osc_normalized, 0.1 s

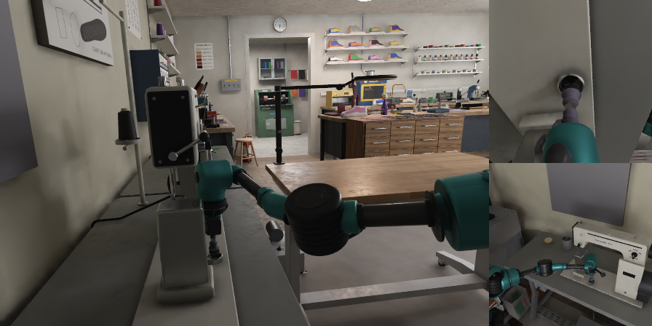R 510 -569 43, 3 -2 -100, -100 -7 -2, 0. Camera 511 152 407, -11 -97 -21, -99 13 -4

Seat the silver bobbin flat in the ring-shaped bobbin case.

[0.001, -0.003, -0.021, 0.000, 0.001, -0.007, 1.00]
